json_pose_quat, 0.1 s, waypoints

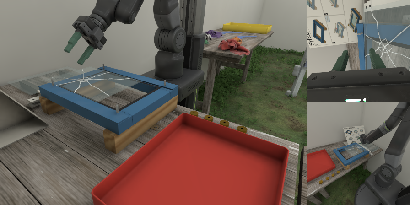R 528 -86 176, 78 1 -63, -63 0 -78, 52. Base. Camera 905 496 336, -73 -51 -46, -58 82 1
{"arm": {"position": [0.528, -0.086, 0.176], "rotation": [0.309, -0.641, 0.634, -0.303], "gripper": 0.052}, "base": [0.000, 0.000, 0.000]}

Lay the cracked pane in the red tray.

{"arm": {"position": [0.524, -0.139, 0.178], "rotation": [0.437, -0.626, 0.548, -0.342]}, "base": [0.001, -0.001, 0.001]}
